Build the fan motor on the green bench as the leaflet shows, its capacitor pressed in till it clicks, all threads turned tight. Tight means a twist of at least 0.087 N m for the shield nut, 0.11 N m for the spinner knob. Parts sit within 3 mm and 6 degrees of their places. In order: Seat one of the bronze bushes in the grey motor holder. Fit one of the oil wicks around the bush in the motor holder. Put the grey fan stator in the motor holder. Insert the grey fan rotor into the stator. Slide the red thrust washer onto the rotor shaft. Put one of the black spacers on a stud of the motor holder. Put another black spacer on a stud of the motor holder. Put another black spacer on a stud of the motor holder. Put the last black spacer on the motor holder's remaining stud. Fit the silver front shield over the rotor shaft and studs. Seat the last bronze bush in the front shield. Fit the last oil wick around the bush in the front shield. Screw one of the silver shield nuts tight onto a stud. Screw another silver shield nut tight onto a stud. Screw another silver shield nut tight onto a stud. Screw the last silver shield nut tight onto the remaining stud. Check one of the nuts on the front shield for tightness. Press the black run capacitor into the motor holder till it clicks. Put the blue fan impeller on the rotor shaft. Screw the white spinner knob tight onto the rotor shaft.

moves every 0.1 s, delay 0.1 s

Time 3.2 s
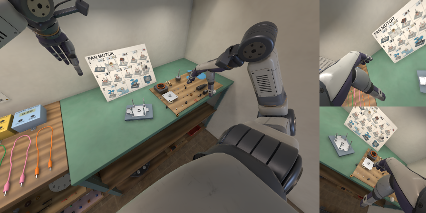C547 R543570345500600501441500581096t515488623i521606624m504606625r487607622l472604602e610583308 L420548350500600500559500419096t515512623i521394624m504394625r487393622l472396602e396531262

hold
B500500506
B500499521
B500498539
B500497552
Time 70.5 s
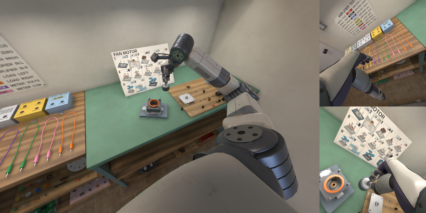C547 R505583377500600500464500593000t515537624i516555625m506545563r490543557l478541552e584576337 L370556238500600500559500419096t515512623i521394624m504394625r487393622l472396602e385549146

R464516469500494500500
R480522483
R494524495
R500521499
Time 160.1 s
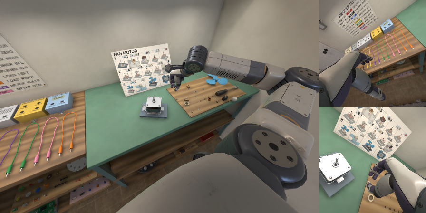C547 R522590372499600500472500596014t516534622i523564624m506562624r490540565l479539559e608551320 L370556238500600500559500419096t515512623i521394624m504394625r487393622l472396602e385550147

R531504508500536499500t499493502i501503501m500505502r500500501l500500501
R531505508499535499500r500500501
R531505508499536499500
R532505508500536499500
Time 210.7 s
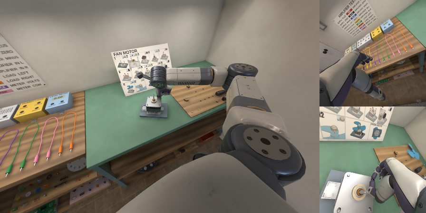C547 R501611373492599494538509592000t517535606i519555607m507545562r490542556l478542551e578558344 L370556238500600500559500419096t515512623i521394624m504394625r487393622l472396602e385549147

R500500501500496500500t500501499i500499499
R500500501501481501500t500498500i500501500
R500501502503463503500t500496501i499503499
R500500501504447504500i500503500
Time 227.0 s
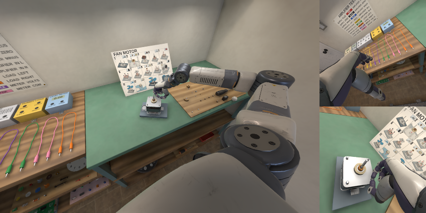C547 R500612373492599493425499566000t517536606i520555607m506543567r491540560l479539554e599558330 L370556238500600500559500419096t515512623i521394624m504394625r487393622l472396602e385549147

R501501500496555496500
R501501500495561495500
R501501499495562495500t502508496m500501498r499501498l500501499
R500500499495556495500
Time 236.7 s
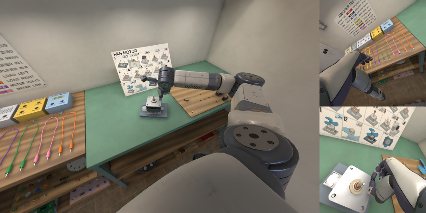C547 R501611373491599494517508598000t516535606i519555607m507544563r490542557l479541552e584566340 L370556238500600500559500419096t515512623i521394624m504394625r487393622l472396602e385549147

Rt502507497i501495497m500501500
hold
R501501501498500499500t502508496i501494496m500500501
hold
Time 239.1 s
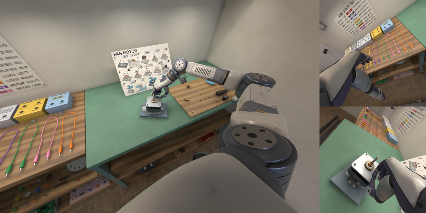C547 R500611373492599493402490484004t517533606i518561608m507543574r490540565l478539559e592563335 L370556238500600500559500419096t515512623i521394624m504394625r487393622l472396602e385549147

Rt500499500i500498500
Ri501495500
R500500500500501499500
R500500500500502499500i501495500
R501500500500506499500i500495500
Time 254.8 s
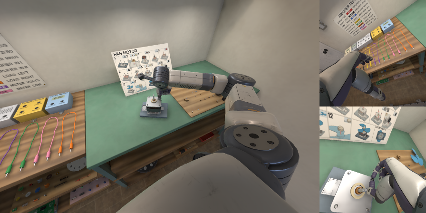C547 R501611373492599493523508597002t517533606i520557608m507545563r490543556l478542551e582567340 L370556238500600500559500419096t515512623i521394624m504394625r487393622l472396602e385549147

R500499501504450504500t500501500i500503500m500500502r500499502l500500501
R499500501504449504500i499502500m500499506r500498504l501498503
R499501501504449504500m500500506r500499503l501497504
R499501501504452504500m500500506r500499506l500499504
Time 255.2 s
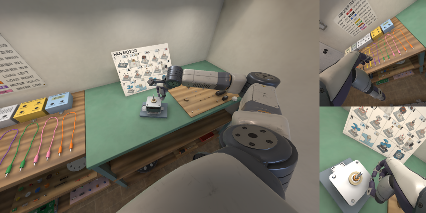C547 R501611373493599493461504592004t517533606i519560608m507544565r490542558l478541552e595561333 L370555238500600500559500419096t515512623i521394624m504394625r487393622l472396602e385549147

R499501501503467504500i499500500m500500505l500500503
R499500501501484503500r500499505l500500502
Rr500500502l501500502
Rr500500502
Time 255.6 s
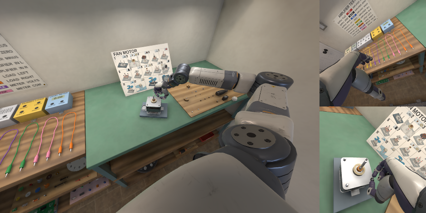C547 R500611374492599493425498566004t517533606i518560608m507544572r490541563l478540557e599559329 L370555238500600500559500419096t515512623i521394624m504394625r487393622l472396602e385549147

R500500500500500500500l501500502
Rt500505500i500495500m499500501
Rr500500501
Rt501500500i500495500l500500501
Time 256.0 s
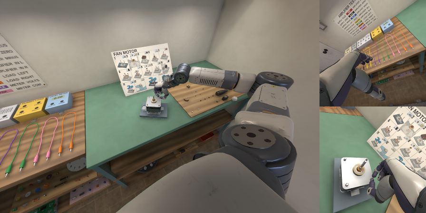C547 R500611374492599493424498566001t517535607i518558608m506544573r490541566l479539559e599559329 L370555238500600500559500419096t515512623i521394624m504394625r487393622l472396602e385549147

Ri501495500m500500501
Rt501501498i501496498
Rt500503498m500500499r500500498l500500499
Rt500506498i501496498m500500498l501500498
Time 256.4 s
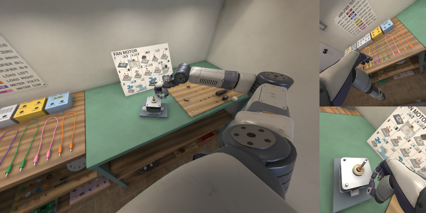C547 R500611374492599493425498566000t518534606i519555608m506543574r490541566l478539560e599559329 L370555238500600500559500419096t515512623i521394624m504394625r487393622l472396602e385549147

Rm500500497r500500497
R500501500500502500500i500496498
R500501500500506499500i500495497m500500498l500500499
R501501500499515499500t501506497i501494496r500500499l500500499
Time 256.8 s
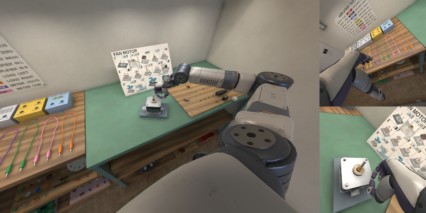C547 R500611374492599493425498567000t518535606i519555609m506543571r490541563l479539558e599559329 L370555238500600500559500419096t515512623i521394624m504394625r487393622l472396602e385549147

R501501500498525498500
R501502500497536497500t501507497i502493496m500500499r500501498l500501499
R501502499496545496500e479507516
R501501499496551496500t501508496i501492495m500500498l500500499
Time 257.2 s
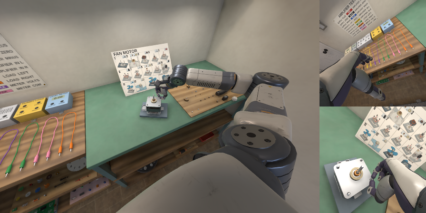C547 R501611374492599493453502588000t518535606i520555608m506543570r490541562l478540556e597561331 L370555238500600500559500419096t515512623i521394624m504394625r487393622l472396602e385549147

R501501499496554496500
R500501499496551496500t501510495i500490494r500500499l501500499
R500501499496543496500
R500501499497531497500t502511495m500500499r500500499
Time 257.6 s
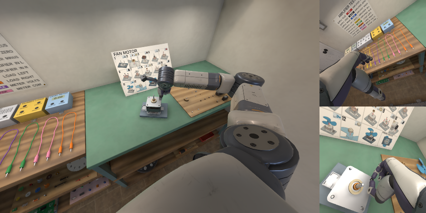C547 R501611373491599493518508598000t517535606i519555608m506543568r490541561l479540555e586565339 L370556238500600500559500419096t515512623i521394624m504394625r487393622l472396602e385549147

R500501500499517498500t502512494i502489493r500500499l500500499
R500501500
Rt502513493i502488493m500501499r500500499
Rt502514492i498488492r500501499l500501499
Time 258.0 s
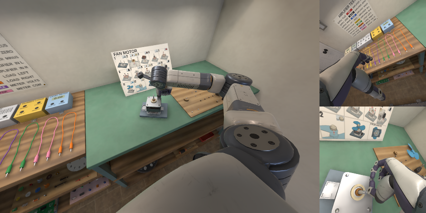C547 R501611373492599494538509592000t517535607i524554608m506543567r490541560l478540554e578568342 L370556238500600500559500419096t515512623i521394624m504394625r487393622l472396602e385549147

Rt502512494i497489493
Rt501505498i500496498m500499500r499500500l501500500
R500501500499498500500t501499500i503500500m500499501r500499501l500499501
R500501501500487501500t501497500i503502500
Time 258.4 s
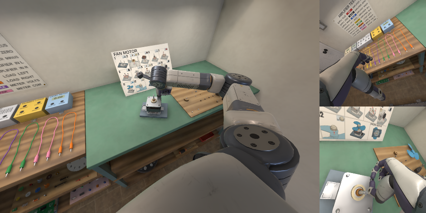C547 R501611373492599494538509592000t517535607i522555608m506544567r490542559l479541554e578568342 L370556238500600500559500419096t515512623i521394624m504394625r487393622l472396602e385549147

R499501501502473502500t500496500i502503500
R500499501503460503500i501503500
R500498501504452504500i500505500m500500502r500500501l501500501
R500498501504448504500t500502500i497504500m500500504r500500502l501500502
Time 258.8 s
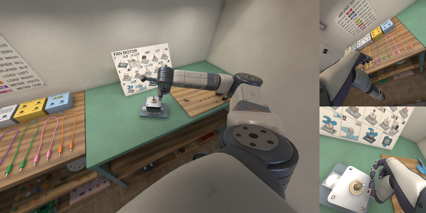C547 R501611373492599493502507600004t517531606i524557608m506543568r490541560l478540555e585566339 L370556238500600500559500419096t515512623i521394624m504394625r487393622l472396602e385549147

R499500501504448504500i496503500m500500505r500499504l501499504
R499501501504450505500i495501500m500500504r500499504
R498501502504451505500i497500500m500500503l500500502
R499500502503465504500r500500502l500500501
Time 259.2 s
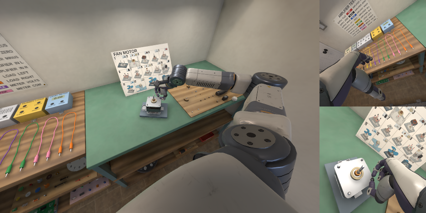C547 R501612373493599493440502580004t517533606i520561608m506543573r490540564l479539558e597561331 L370556238500600500559500419096t515512623i521394624m504394625r487393622l472396602e385549147

R499500501502481503500i499500500l500500501
hold
R500500500
hold
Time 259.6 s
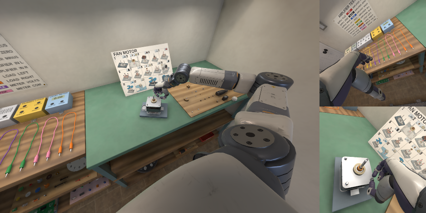C547 R500612374492599494422498563004t517533606i518561608m506543574r490540566l479539559e599560329 L370556238500600500559500419096t515512623i521394624m504394625r487393622l472396602e385549147

Rt500505500i500495500
hold
Rt500499500
Ri500495500
Rt500499499i500499499
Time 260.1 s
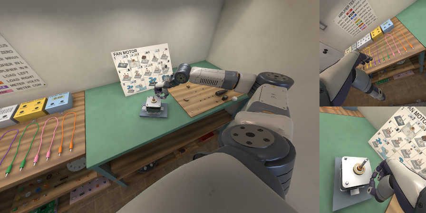C547 R500611374492599493423498563000t517535607i518557608m506543574r490540566l479539559e599560329 L370555238500600500559500419096t515512623i521394624m504394625r487393622l472396602e385549147

Rt501504498i501497498m500500499r500500499l500500499
Rt501505498i501497498m500500498r500500498l500500498
hold
Rm500500498r500501498
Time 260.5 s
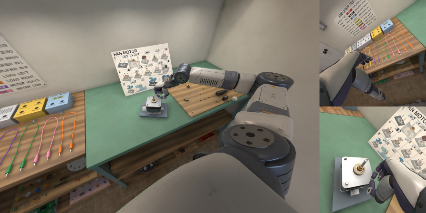C547 R500611374492599493423498563000t517535606i519555607m506543573r490540565l479539559e599560329 L370556238500600500559500419096t515512623i521394624m504394625r487393622l472396602e385549147

hold
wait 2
R500500500500501500500
R500500500500504499500
R500500500499508499500
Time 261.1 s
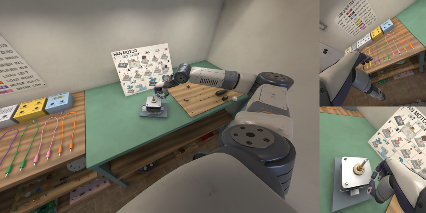C547 R500611374492599493423498564000t518535606i519555608m506543571r490541563l478539558e599560329 L370556238500600500559500419096t515512623i521394624m504394625r487393622l472396602e385549147

R500501500499514499500e498498502
R500501500498518499500
R500501500499517498500t501505498i501495498m500500499r500500499l500501499
R500501500499513499500
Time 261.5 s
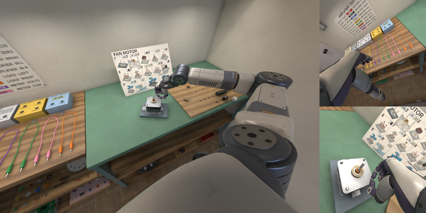C547 R500612374492599493436500577000t517535606i519555608m506543571r490541563l478539558e599560330 L370556238500600500559500419096t515512623i521394624m504394625r487393622l472396602e385549147

R500501500499511499500t501506498i500494497m500500498l501501498
R500501500499510499500t501507497i500493496r500500499
R500501500499511499500
R500501500499511499500t502509496r500500499l500500499
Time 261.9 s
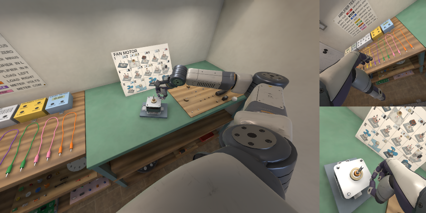C547 R501612374492599493448502585000t517535606i519555608m506543569r490541562l479540556e597560331 L370556238500600500559500419096t515512623i521394624m504394625r487393622l472396602e385549147

R501501500499511499500i502492495m500501499
R500501500500510499500
R500501500500510499500t502510495i502490494r500501499
R500501500499510499500
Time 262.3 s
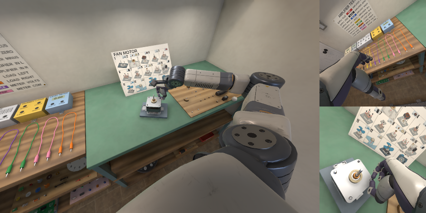C547 R501611374492599494460503592000t517535606i520555608m506544568r490541561l479540555e596561332 L370556238500600500559500419096t515512623i521394624m504394625r487393622l472396602e385549147

R500501500499510499500t503512494m500500499r499501499l500500499
R500501500499511499500i502489494r499500499
R500501500499511499500
R500501500499509499500t503514493i502488493m500500499r500500499l500501499
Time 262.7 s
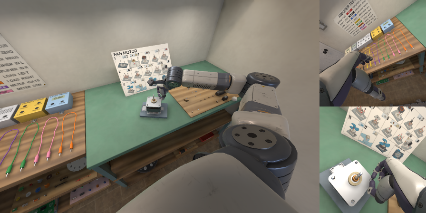C547 R501611374492599494473504596000t517535606i521555608m506544567r490542560l478540554e594562334 L370556238500600500559500419096t515512623i521394624m504394625r487393622l472396602e385549147

R499501500499505499500i499488492m500500498
Rt503515492i500487491r500501499
R500501500500501500500
Rt504516491i503486491r500500499l501500499
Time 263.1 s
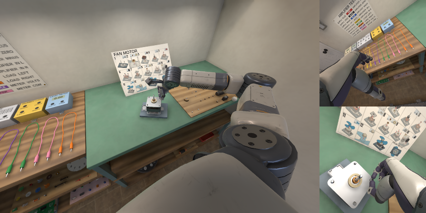C547 R501611374492599493480505598000t517535606i519555608m506544566r490542559l478541553e592563335 L370556238500600500559500419096t515512623i521394624m504394625r487393622l472396602e385549147

hold
Rt504517490i504485490m500500499r500500499
R500501500499502500500
R500501500499506500500t504518489i504484489r500501499
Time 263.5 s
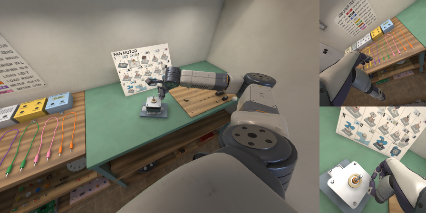C547 R501611374492599494480505598000t517535606i519555608m506544565r490542558l479541553e592563335 L370556238500600500559500419096t515512623i521394624m504394625r487393622l472396602e385549147

R500501500499509499500
R500501500499510499500t504520488i504483488m500501499r500501499l500501499
R500501500499510499500
R500502500499510499500
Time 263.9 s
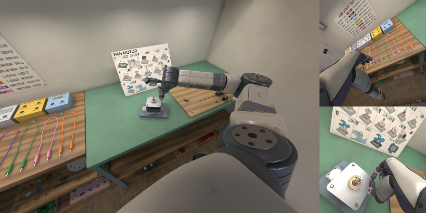C547 R501611374492599493490506599000t517535607i519555608m506545564r490543557l478542552e590564336 L370556238500600500559500419096t515512623i521394624m504394625r487393622l472396602e385549147

R500502500499510499500e493501505
R500502500499510499500
R500502500499507499500
hold
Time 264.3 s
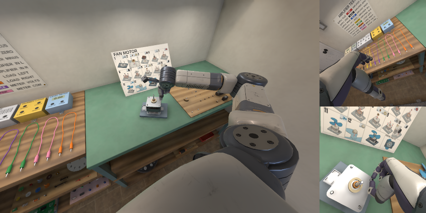C547 R501611373492599493503507600000t517535607i519555608m506545564r490543557l478542552e588565338 L370556238500600500559500419096t515512623i521394624m504394625r487393622l472396602e385549147

R500502500500501500500
hold
hold
R500502500499504499500
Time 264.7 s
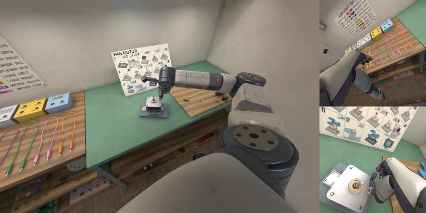C547 R501611373492599494504507600000t517535607i519555608m506545564r490543557l478542552e587565338 L370556238500600500559500419096t515512623i521394624m504394625r487393622l472396602e385549147

R500502500499508499500
R500502500499511499500
R500502500499511499500
R500502500499511499500
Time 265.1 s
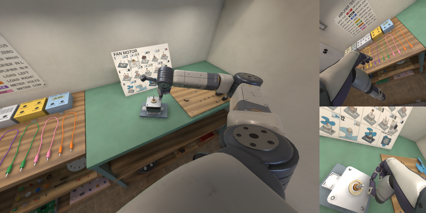C547 R501611373492599494514508599000t516535607i519555608m506545564r490543557l478542552e585566339 L370556238500600500559500419096t515512623i521394624m504394625r487393622l472396602e385549147

R500502500499510499500
R500502500499507499500t505521487m500500499r500500499l500500499
hold
hold
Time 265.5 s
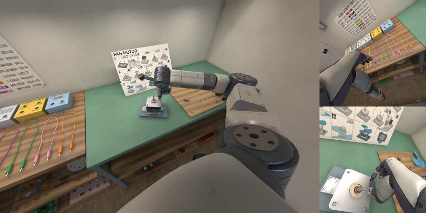C547 R501611373492599493524508597000t516535607i519555608m507545563r490543557l478542551e582567341 L370556238500600500559500419096t515512623i521394624m504394625r487393622l472396602e385549147

R500502500500505500500
R500502500499508499500
R500502500499510499500
R500502500499510499500
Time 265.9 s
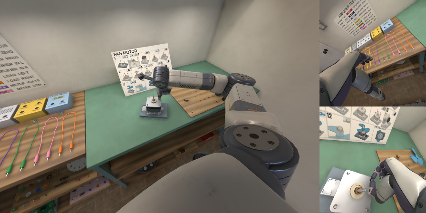C547 R501611373492599493530509595000t516535607i519555608m507545563r490543556l478542551e580567341 L370556238500600500559500419096t515512623i521394624m504394625r487393622l472396602e385549147

hold
hold
hold
Rt503511494i502490494
Rt499500500i500499500
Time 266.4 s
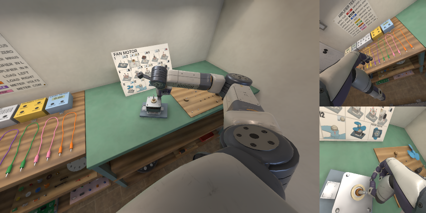C547 R501611373492599494537509592000t516535607i519555608m507545563r490543556l478542551e578568342 L370556238500600500559500419096t515512623i521394624m504394625r487393622l472396602e385549147

Rt500498500i500502500
Rt500496500i499505500
Rt500495500i499506500
R500500500500501500500
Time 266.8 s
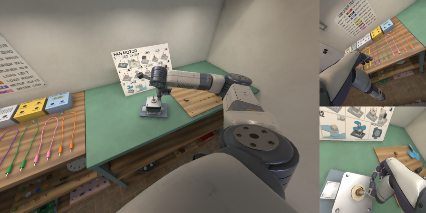C547 R501612373492599493537509592004t515532607i518557607m507545563r490543556l478542551e578568342 L370556238500600500559500419096t515512623i521394624m504394625r487393622l472396602e385549147

Rt500499500
Rt501501500i500502500m500499505r500499502l500498504
Rt502502500m500499506r500498506l500499503
Rm500500506r500499504l501498506
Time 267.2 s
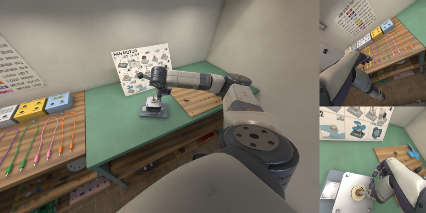C547 R501612373492599493538509592008t516530607i518562608m507544565r490542557l478541552e578568342 L370556238500600500559500419096t515512623i521394624m504394625r487393622l472396602e385549147

R499499500m500500506r500499503
R499497500m500500505r500498504l500500503
R500493500m500499504l500500502
R500488500m500500502l500500502
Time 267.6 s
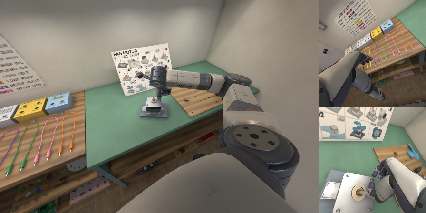C547 R501611373492599494538509592007t517531607i518562608m507544572r490540563l478540557e578568342 L370556238500600500559500419096t515512623i521394624m504394625r487393622l472396602e385549147

R501485500r500500502l501499502
R500485500r500501501
R500488500r500501501
R500491500e500494501
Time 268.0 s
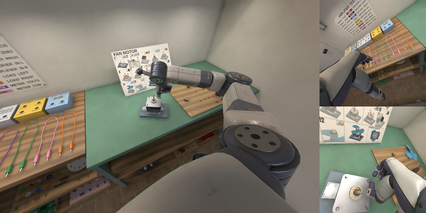C547 R501606373492599494538509592007t517531607i518562608m507544574r490540565l479539559e578567343 L370556238500600500559500419096t515512623i521394624m504394625r487393622l472396602e385549147

R500495500
hold
hold
hold
R501496501500499500500t501499500i500501500
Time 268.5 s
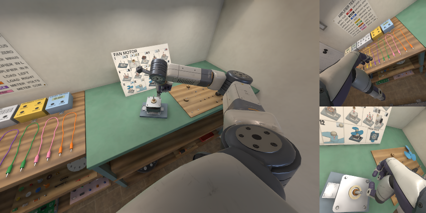C547 R501604373492599494538509592007t517531607i518562608m507544574r490540566l479539559e578566343 L370556238500600500559500419096t515512623i521394624m504394625r487393622l472396602e385549147

R503492502
R511489506500497500500t500499500
R519490510500495499500
R533493518501491499500
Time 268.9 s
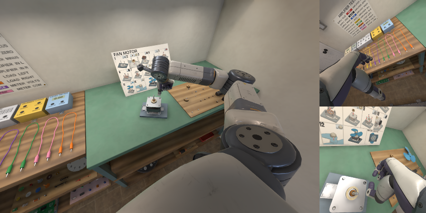C547 R503601374492599493536509593008t518530607i518563608m507544574r490540566l479539559e579565342 L370556238500600500559500419096t515512623i521394624m504394625r487393622l472396602e386549146

R544496524501488499500
R555500530501485499500
R560502533502483499500
R563505534502483499500
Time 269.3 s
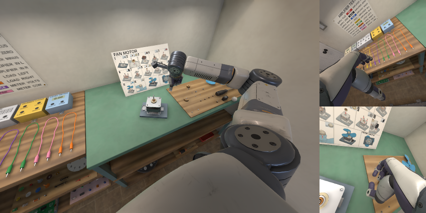C547 R520600384495600493520508598008t517530607i518563608m507544574r490540566l479539559e593560334 L370556238500600500559500419096t515512623i521394624m504394625r487393622l472396602e385549146

R563506534502483500500
R564508535502482500500
R564509535503482500500
R564511535503482499500e517489478
